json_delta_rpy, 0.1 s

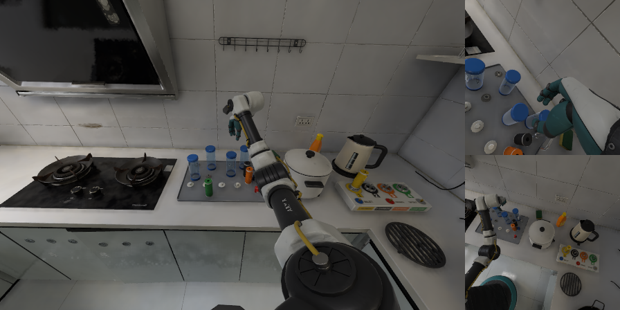R 561 -590 1074, 1 2 -100, 93 -36 0, 35, tips 15 21 124, 24 71 126, 7 72 126, -10 40 66, -21 39 60. Base. Head -45 34. Camera 72 -69 1465, 57 -59 -58, -71 -71 2

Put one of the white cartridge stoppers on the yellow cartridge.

{"arm": {"position": {"x": 3.9, "y": 12.6, "z": -16.5}, "rotation": {"roll": -0.4, "pitch": 0.3, "yaw": -3.3}, "grip": 0.27}}
